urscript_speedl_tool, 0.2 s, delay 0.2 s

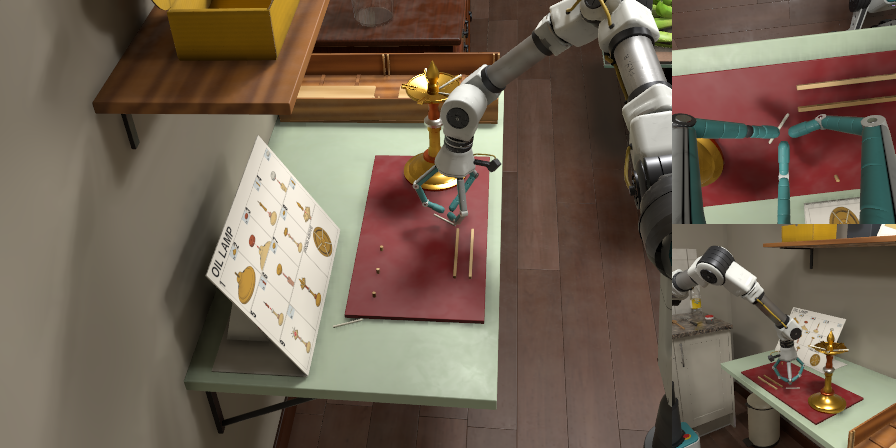R 120 1295 1491, -13 99 -1, -70 -10 -71, 14, tips 0 -13 168, 12 7 168, -12 7 167. Base. Camera 2134, -6 65 76, 100 10 0

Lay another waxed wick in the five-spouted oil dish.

speedl(in_tool([0.008, -0.005, 0.024, 0.14, 0.12, 0.00]), a=5)
rq_move(234)
set_thumb([0.000, 0.000, 0.000])
set_index([0.000, 0.000, 0.000])
set_middle([0.000, 0.000, 0.000])
set_base([0.000, 0.000, 0.00])
